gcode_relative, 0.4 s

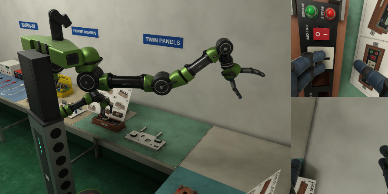R 598 -840 1366, 52 -63 -58, 37 -45 81, 126, tips 0 -75 146, 12 73 146, -12 74 147. L 417 175 893, 20 4 -98, 95 22 20, 46, tips 0 32 146, 12 -31 146, -12 -31 147. Base. Camera -551 -1365 1831, 61 68 -41, 74 -67 -2

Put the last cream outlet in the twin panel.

T1 G91 G1 X-0.8 Y-0.4 Z0.2
T2 G91 G1 X-0.2 Y-0.6 Z1.3 A0.0 B0.0 C0.0 S47.2
T2 M100 (index) 0.0 1.4 -0.1
T2 M100 (middle) 0.0 0.1 -0.9
